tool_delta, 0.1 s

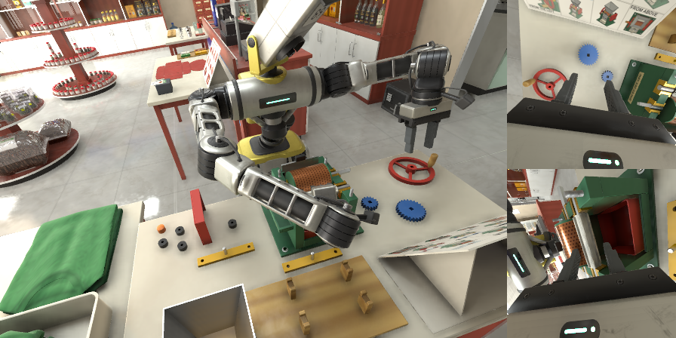R 119 488 445, 5 57 82, 9 82 -57, 44. L 409 428 565, 5 98 -20, -97 0 -25, 50. Base. Camera 661, -7 63 77, 99 11 0

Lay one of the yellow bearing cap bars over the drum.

R497505493489499511500 L500500500500500500500 B500500500
